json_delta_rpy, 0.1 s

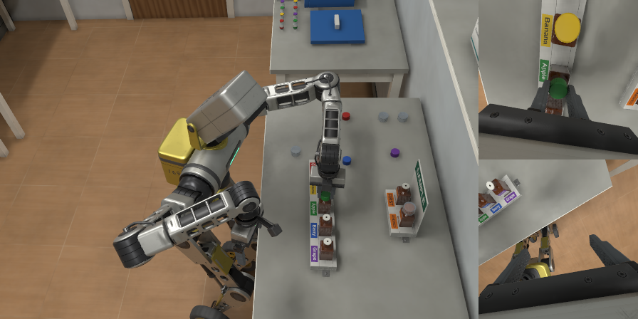R 281 -290 326, 0 0 -100, 0 -100 0, 110. L 399 79 113, 0 0 -100, 98 21 0, 31. Base. Camera 588 -893 1469, -30 58 -76, 92 37 -8

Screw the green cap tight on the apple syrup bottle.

{"left": {"rotation": {"roll": 0.0, "pitch": 0.0, "yaw": -11.7}, "grip": 0.19}}
